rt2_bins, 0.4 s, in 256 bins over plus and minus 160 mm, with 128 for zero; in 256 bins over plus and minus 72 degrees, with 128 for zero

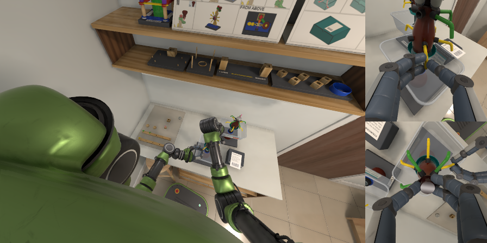R 483 26 294, 0 0 -100, -80 59 0, 15, tips 0 -16 144, 12 16 146, -12 16 146. L 414 61 216, 76 -53 -38, -55 -83 6, 0, tips 0 9 145, 12 -8 146, -12 -8 147. Base. Camera 93 36 1019, 49 26 -83, 48 -88 0

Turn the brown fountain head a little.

0 128 128 128 128 128 128 254 128 128 128 128 128 128 128 128 128 131 126 128 128 128 128 255 128 122 125 128 134 126 128 133 125 128 128 128
